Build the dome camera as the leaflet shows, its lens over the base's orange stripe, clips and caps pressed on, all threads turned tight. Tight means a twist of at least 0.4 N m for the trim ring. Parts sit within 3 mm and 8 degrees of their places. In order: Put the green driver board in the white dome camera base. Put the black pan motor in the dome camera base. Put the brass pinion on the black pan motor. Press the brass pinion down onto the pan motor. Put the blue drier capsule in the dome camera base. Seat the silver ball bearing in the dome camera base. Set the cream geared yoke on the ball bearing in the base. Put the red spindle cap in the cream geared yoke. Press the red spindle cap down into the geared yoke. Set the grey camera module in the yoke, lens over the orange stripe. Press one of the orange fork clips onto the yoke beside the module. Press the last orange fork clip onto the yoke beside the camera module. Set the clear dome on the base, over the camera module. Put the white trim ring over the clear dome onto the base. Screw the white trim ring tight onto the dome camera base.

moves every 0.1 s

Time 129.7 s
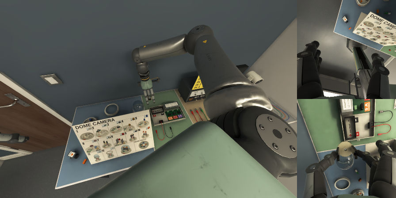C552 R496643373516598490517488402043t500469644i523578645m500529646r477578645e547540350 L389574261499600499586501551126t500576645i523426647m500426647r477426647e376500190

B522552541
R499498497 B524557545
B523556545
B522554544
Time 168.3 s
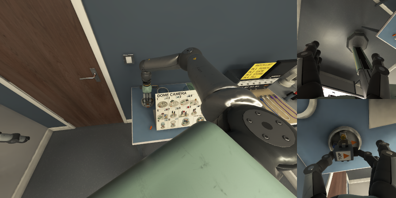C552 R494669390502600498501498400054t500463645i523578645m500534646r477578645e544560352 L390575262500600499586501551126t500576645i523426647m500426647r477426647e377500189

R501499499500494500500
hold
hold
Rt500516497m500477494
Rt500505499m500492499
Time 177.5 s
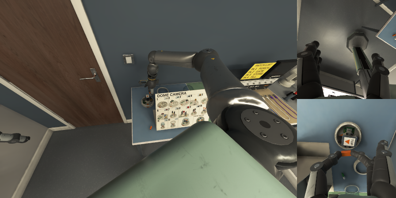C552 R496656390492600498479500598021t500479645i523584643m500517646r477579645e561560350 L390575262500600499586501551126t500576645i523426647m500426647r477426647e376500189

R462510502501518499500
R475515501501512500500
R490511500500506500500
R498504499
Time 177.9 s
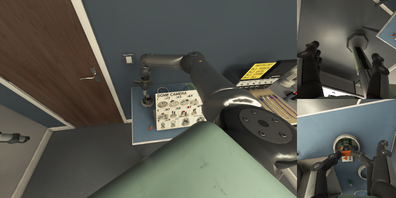C552 R487661391493600499495501600021t500479645i523584643m500517646r477579645e549564351 L390575262500600499586501551126t500576645i523426647m500426647r477426647e377500189

hold
hold
R502504498501500501500
R502510498501499501500
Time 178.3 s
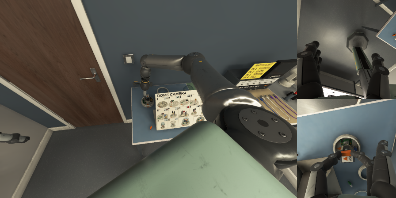C552 R487662391492600500495500600021t500479645i523584643m500517646r477579645e549565351 L390575262500600499586501551126t500576645i523426647m500426647r477426647e377500189

R503508498
R502502499
hold
hold
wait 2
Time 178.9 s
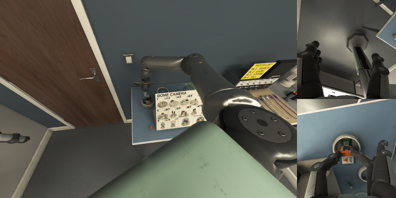C552 R487664391492600500494500600021t500479645i523584643m500517646r477579645e550566351 L390575262500600499586501551126t500576645i523426647m500426647r477426647e377500189

R501499500
hold
R501499499
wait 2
R501499499
R502500499500501500500
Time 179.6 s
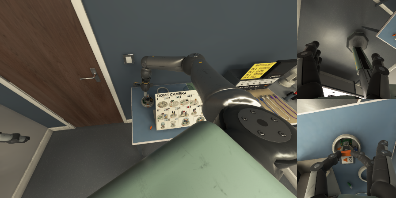C552 R488664391492600500494500600021t500479645i523584643m500517646r477579645e550566351 L390575262500600499586501551126t500576645i523426647m500426647r477426647e377500189

R503501499
R502503499
R501504499
R501504499
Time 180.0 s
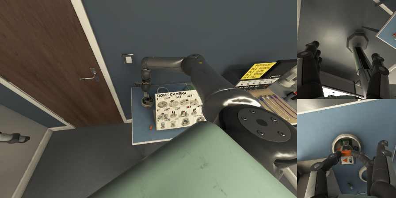C552 R488665391492600500495500600021t500479645i523584643m500517646r477579645e550567351 L390575262500600499586501551126t500576645i523426647m500426647r477426647e377500189

R501504499
hold
R501498499
hold
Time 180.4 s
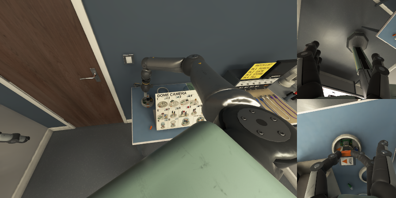C552 R488666391492600500495500600021t500479645i523584643m500517646r477579645e550567351 L390575262500600499586501551126t500576645i523426647m500426647r477426647e377500189

hold
R501500499
hold
hold
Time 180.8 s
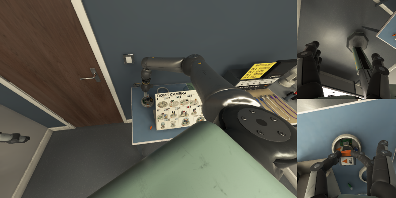C552 R488666391492600500495500600021t500479645i523584643m500517646r477579645e550567351 L390575262500600499586501551126t500576645i523426647m500426647r477426647e377500189

R502501499t500516494i500505497m500477490
R502504499t500525488i500506496m500464480r500502499
R501505499t500529485i500505497m500459474r500501499
R501506499t500529485m500458474r500499500
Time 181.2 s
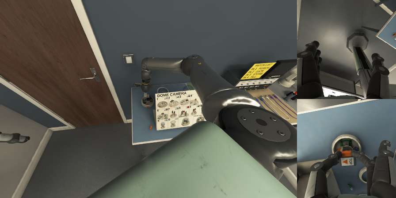C552 R488666391492600500495500600019t500480644i523588641m500517646r477580644e549567351 L390575262500600499586501551126t500576645i523426647m500426647r477426647e377500189

R502506499i500502499
hold
Rt500527487
hold
Rt500521491m500466483
R503503499t500507498m500487496
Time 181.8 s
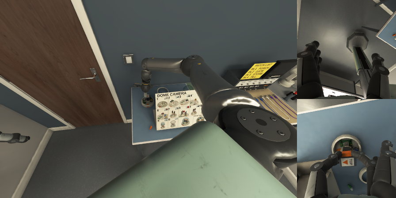C552 R488667392492600500495499600019t500480643i523589640m500517646r477578645e549568351 L390575262500600499586501551126t500576645i523426647m500426647r477426647e377500190

Rt500499500m500500501
R502502499
R502501499m500501500
R502500499t500499500
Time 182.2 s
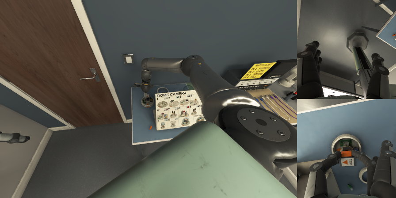C552 R488667391492600500495500600024t500478644i523589640m500520647r477578645e549567351 L390575262500600499586501551126t500576645i523426647m500426647r477426647e377500189

R502499499t500497500m500502499
R501497499t500493500i500504497m500508499r500508496
R501495499t500491501i500507495m500509500r500516491
R500490499t500492501i500507495m500506500r500517490
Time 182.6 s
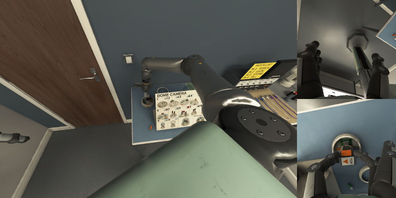C552 R488666391492600500495500600034t500473644i523592638m500525646r477585642e550567350 L390575262500600499586501551126t500576645i523426647m500426647r477426647e377500189

R500485498t500496501i500508494r500515490
R498480496t500499500r500510492
R495478492t500501500i500504496r500507494
R489481482i500504496
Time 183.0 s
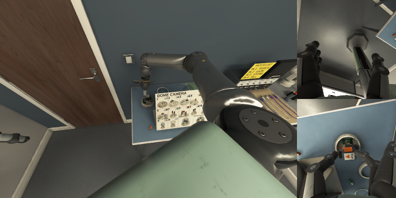C552 R487657389492600500495499600040t500470645i523598633m500527646r477600631e552564351 L390575262500600499586501551126t500576645i523426647m500426647r477426647e377500189

R484485474r500503498
R484488474
R488492478500501500500i500504496
R493495487
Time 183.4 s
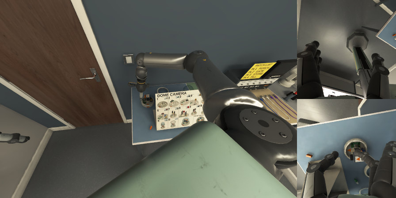C552 R481653379492600501496499600039t500470645i523597634m500527646r477603629e552563351 L390575262500600499586501551126t500576645i523426647m500426647r477426647e377500189

R498498496500500500500
hold
hold
Ri500504497
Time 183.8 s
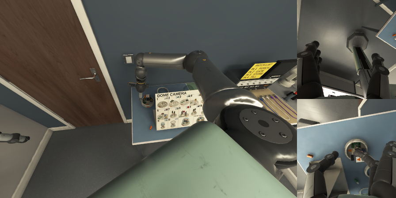C552 R480653378492600500496499600039t500470645i523597634m500527646r477603629e551563351 L390575262500600499586501551126t500576645i523426647m500426647r477426647e377500189

B500493504
B499482511
Ri500504496 B498469518
B497458524
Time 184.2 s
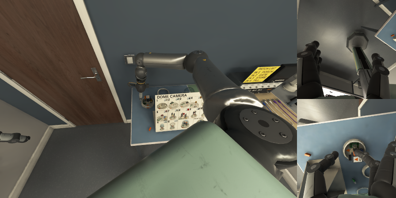C552 R481653379493600501495499600039t500470645i523600632m500527646r477603629e553563351 L391575262500600499586500551126t500576645i523426647m500426647r477426647e377500190

Ri500504497 B497449529
B498443533
B498439536
B497437537
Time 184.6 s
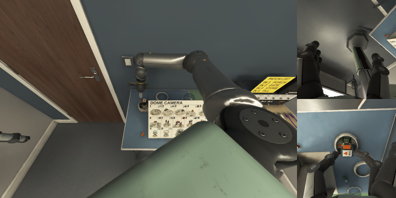C552 R480653379492600500496499600039t500470645i523603629m500527646r477603629e550563349 L390575262500600499586501551126t500576645i523426647m500426647r477426647e373500190

B497439536
B498444534
B498450530
B498458524
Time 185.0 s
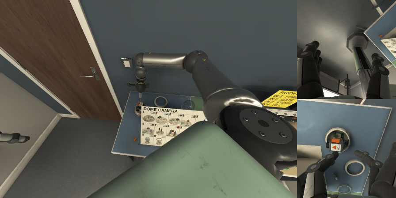C552 R480653378492600500496499600039t500470645i523603629m500527646r477603629e549563349 L390575262499600499586501551126t500576645i523426647m500426647r477426647e373500189

B498468518
B499481512
hold
hold
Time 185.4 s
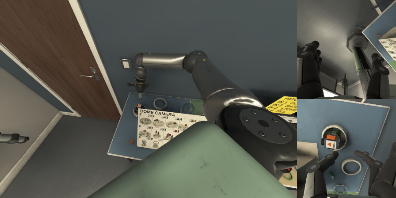C552 R479653378492600500496499600039t500470645i523603629m500527646r477603629e549563350 L390574261499600499586501551126t500576645i523426647m500426647r477426647e375500188

hold
hold
R504500500
hold
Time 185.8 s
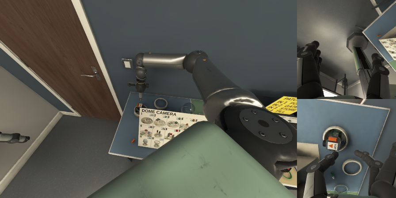C552 R480653379492600501496499600039t500470645i523603629m500527646r477603629e552563351 L390575262500600499586501551126t500576645i523426647m500426647r477426647e377500189

hold
hold
hold
hold
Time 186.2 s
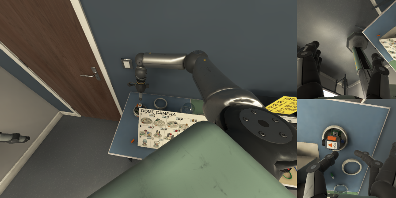C552 R480653378492600500496499600039t500470645i523603629m500527646r477603629e551563351 L390575262500600499586501551126t500576645i523426647m500426647r477426647e377500189

R491501485500486500500
R483504472500472501500
R477506463499464501500
R473506458499459501500e475495501
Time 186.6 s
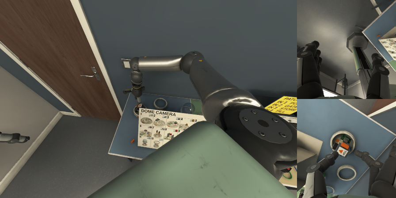C552 R472655366492600496454500589039t500470645i523603629m500527646r477603629e547564351 L390575262500600499586501551126t500576645i523426647m500426647r477426647e376500189

R472506457499458500500e470489500
R472506457500457500500e466493499
R473506457499457501500e467498497
R475507456498458501500e465500495
